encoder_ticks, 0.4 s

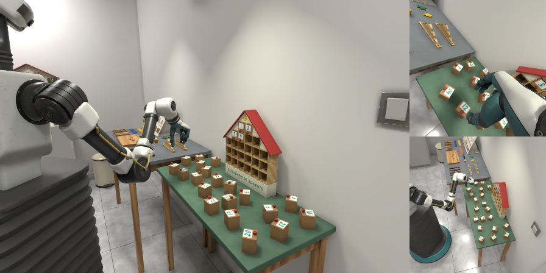R joints 34 15 108 7 -101 25, 553 -318 200, 3 11 -99, 93 -38 -1, 52, tips 15 13 124, 24 80 125, 6 81 125, -10 40 66, -21 39 59. Torso joints 284. Base. Camera -483 -710 506, 94 23 -24, 23 -97 -2
2436,2219,3272,2127,903,2332,52,15,13,124,24,80,125,6,81,125,-10,40,66,-21,39,59,284,0,0,2048

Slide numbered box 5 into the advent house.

2270,2350,3254,2163,1086,2597,45,15,16,124,24,78,125,6,78,125,-10,40,65,-21,40,59,284,0,0,2048
